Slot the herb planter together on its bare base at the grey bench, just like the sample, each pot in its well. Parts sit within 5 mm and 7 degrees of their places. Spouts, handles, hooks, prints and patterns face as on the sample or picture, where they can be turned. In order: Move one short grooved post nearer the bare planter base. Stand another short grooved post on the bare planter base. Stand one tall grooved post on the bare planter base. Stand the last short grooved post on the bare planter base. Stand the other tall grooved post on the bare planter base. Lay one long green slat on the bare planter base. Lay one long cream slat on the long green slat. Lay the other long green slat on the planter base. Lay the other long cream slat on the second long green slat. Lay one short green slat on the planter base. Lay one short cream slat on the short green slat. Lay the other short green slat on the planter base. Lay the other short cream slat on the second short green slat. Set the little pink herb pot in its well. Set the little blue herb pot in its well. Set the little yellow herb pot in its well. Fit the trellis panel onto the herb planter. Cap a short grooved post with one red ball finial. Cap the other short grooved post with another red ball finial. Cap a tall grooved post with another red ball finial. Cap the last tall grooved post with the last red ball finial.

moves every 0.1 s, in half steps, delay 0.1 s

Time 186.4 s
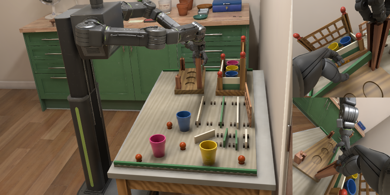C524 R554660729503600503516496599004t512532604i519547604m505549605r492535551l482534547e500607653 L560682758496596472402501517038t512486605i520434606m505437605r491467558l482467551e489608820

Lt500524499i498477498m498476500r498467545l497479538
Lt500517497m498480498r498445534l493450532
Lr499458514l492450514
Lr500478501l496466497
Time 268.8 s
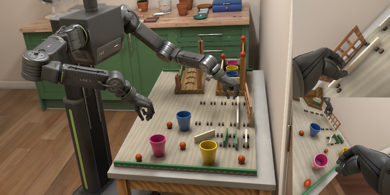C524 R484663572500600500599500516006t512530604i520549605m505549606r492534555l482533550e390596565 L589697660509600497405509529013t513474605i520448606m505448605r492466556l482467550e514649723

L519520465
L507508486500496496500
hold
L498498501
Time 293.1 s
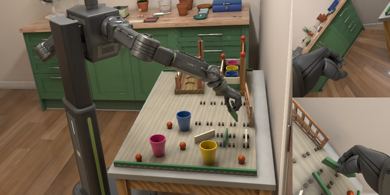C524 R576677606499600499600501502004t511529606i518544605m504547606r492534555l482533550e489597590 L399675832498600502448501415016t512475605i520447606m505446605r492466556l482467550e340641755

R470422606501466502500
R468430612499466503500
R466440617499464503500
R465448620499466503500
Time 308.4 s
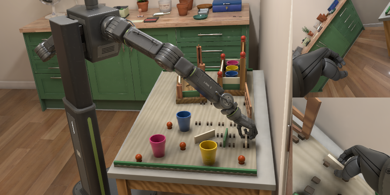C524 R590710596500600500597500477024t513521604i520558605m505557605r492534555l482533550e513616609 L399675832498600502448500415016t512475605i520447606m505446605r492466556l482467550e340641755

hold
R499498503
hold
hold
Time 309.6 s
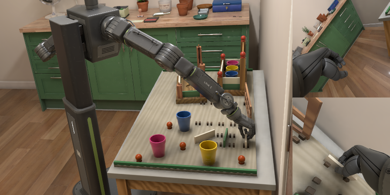C524 R590710597500600500597500477005t513528605i518546605m503546605r492534555l482533550e513616609 L399675832498600502448500415016t512475605i520447606m505446605r492466556l482467550e340641755

Rt500511498i498491498m500497498
Rt500513496i499490496
Rt501515494
hold
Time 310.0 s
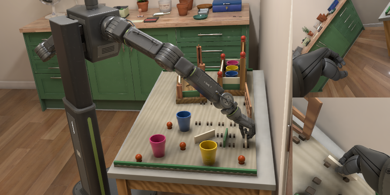C524 R590710597500600500597500477003t512529606i516544605m503545605r492534555l482533550e513616609 L399675832498600502448500415016t512475605i520447606m505446605r492466556l482467550e340641755

hold
R500480500
R498460501
R498442501
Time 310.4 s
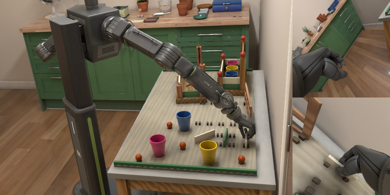C524 R590708597500600500597500477003t512529605i516545605m503546605r492534555l482533550e513615609 L399675832498600502448500415016t512475605i520447606m505446605r492466556l482467550e340641755

R496440500
R497456499
R498478501
hold
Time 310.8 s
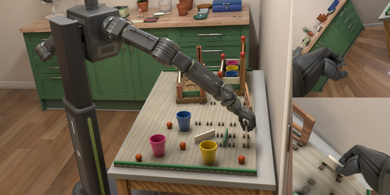C524 R590699596500600500597500477003t512529605i516545605m503546605r492534555l482533550e510608604 L399675832498600502448501415016t512475605i520447606m505446605r492466556l482467550e340641755

hold
hold
R496476506500492500500
R492448515500482500500
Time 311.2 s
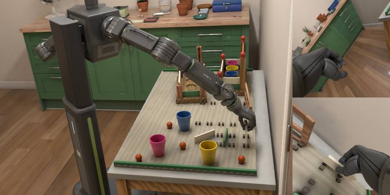C524 R590699597500600500598500478003t512529605i516545605m503546605r492534555l482533550e509607603 L399675832498600502448500415016t512475605i520447606m505446605r492466556l482467550e340641755

R486414526500470500500
R480392538500462500500
R473384552500456500500
R467384566500454500500
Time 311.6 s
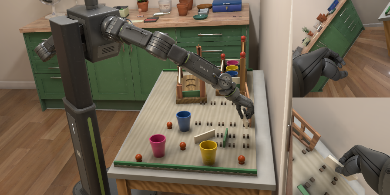C524 R587682602500600499600500499003t512529605i516545605m503546605r492534555l482533550e502596597 L399675832498600502448501415016t512475605i520447606m505446605r492466556l482467550e340641755

R462394579502454499500e445452468
R457404588502454499500
R452418597503454501500
R449426605501454502500
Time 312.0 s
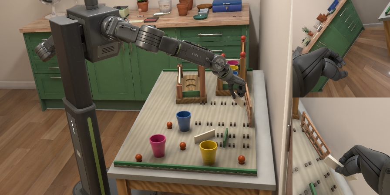C524 R580665617501600499596499527003t512529605i516545605m503546605r492534555l482533550e493588592 L399675832498600502448501415016t512475605i520447606m505446605r492466556l482467550e340641755

R446438611501454502500
R446446616503452501500
R445456618503452501500
R443462619503454501500
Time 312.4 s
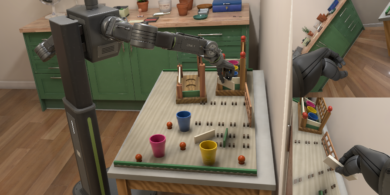C524 R572655634501600500587499550003t512529605i516545605m503546605r492534555l482533550e490586591 L399675832498600502448500415016t512475605i520447606m505446605r492466556l482467550e340641755

R441470620501454502500
R442478622501454502500
R443484624503454501500
R441488624502454499500
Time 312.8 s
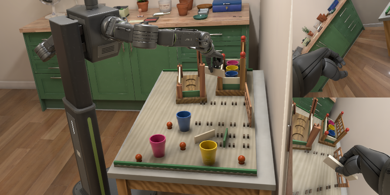C524 R562650655501600500570500572003t512529605i516545605m503546605r492534555l482533550e492586592 L399675832498600502448501415016t512475605i520447606m505446605r492466556l482467550e340641755

R441492624502454499500
R440496623501454502500
R440500623501454502500
R440502623501454502500
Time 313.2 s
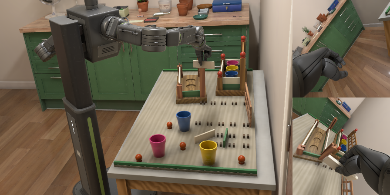C524 R551649680500600500544500590003t512529605i516545605m503546605r492534555l482533550e502593597 L399675832498600502448500415016t512475605i520447606m505446605r492466556l482467550e340641755

R442504622502456499500
R444506616503458501500
R452506597503464501500
R464504574501472502500e545530550
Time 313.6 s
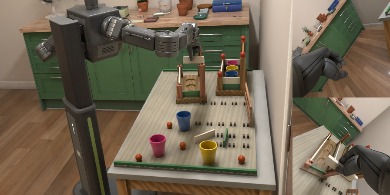C524 R542650698500600501522499598003t512529605i516545605m503546605r492534555l482533550e512600604 L399675832498600502448500415016t512475605i520447606m505446605r492466556l482467550e340641755

R477502541500484500500
R489500518
R495500503502498499500
hold
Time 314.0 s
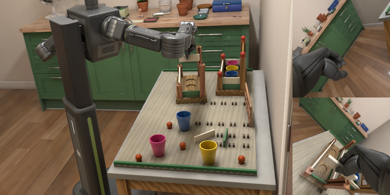C524 R539651706500600501512499599003t512529605i516545605m503546605r492534555l482533550e518604611 L399675832498600502448500415016t512475605i520447606m505446605r492466556l482467550e340641755

hold
R498508496
R497516497501500502500
R496522495
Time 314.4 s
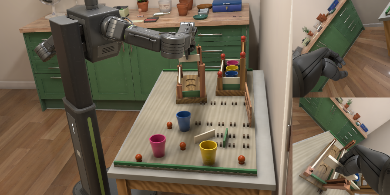C524 R538652706500600502512498599003t512529605i516545605m503546605r492534555l482533550e517604611 L399675832498600502448500415016t512475605i520447606m505446605r492466556l482467550e340641755

R496522495
R497520497
R497516497
R499512498
